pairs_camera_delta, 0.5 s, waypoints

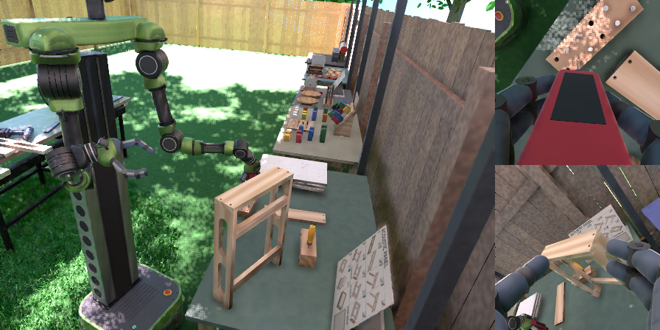R -310 -11 1008, 96 26 7, -20 88 -43, 54, tips 0 -36 145, 12 35 146, -12 35 146. L 16 110 1760, -8 89 46, 93 -11 36, 35, tips 0 26 144, 12 -26 146, -12 -26 146. Base. Camera 1867, 6 -89 -46

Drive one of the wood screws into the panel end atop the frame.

R: position x=+0 y=+0 z=+0 grip=+1 thumb thumb_x=+0 thumb_y=+0 thumb_z=+0 index index_x=+0 index_y=+0 index_z=+0 middle middle_x=+0 middle_y=+0 middle_z=+0 | L: position x=+0 y=+1 z=+0 rotation rx=+0.0 ry=+0.0 rz=+0.1 grip=-14 thumb thumb_x=+0 thumb_y=-39 thumb_z=-21 index index_x=+0 index_y=+37 index_z=-17 middle middle_x=+0 middle_y=+36 middle_z=-16 | base forward=+0 left=+0 turn_left=+0.0
